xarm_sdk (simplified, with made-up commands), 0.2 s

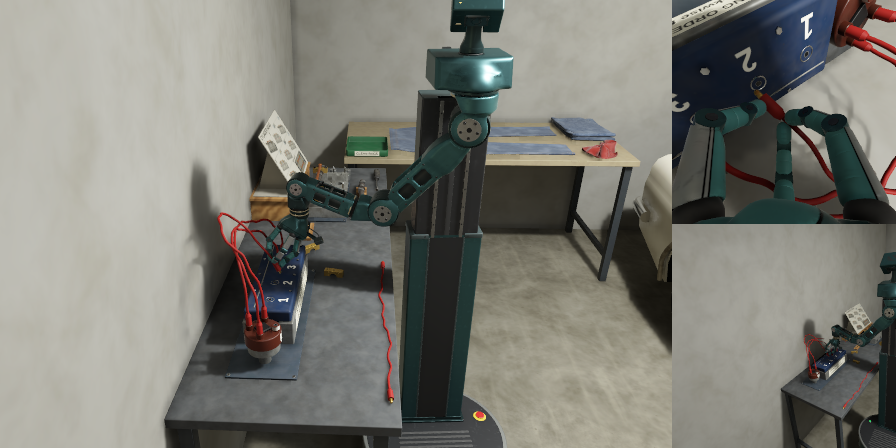R 20 -547 206, 38 -54 -75, 46 -60 66, 19, tips 0 -33 153, 9 5 149, -9 5 149. Base. Camera 1525 -385 1069, -90 2 -44, 2 100 -1
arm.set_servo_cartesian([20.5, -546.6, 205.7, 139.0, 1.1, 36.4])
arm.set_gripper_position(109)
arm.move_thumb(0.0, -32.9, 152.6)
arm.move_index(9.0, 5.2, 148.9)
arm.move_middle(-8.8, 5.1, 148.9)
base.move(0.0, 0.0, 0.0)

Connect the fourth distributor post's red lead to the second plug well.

arm.set_servo_cartesian([22.6, -545.8, 204.0, 139.2, 0.9, 36.4])
arm.set_gripper_position(63)
arm.move_thumb(0.0, -24.6, 149.9)
arm.move_index(-7.4, -4.5, 137.5)
arm.move_middle(7.5, -4.3, 137.1)
base.move(0.1, 0.0, 0.0)
